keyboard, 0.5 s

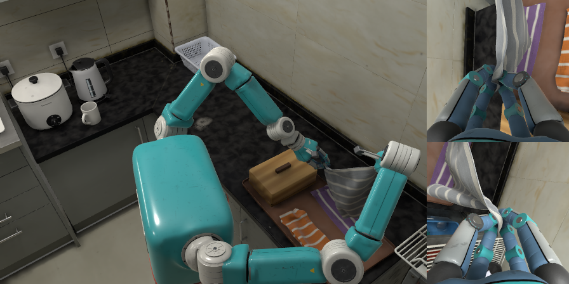R 436 842 752, 23 77 59, 92 -38 14, 0, tips 0 -3 123, 7 0 125, 0 8 128, -4 0 127. L 311 998 906, 71 68 -16, -29 8 -95, 0, tips 0 4 123, 9 0 126, 0 -6 124, -5 0 127. Base. Camera 1259, -5 69 72, 100 7 0

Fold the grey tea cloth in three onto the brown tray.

R> d4 f38 s16 k2 e10 j1 L> a4 r14 w19 i12 q9 j3
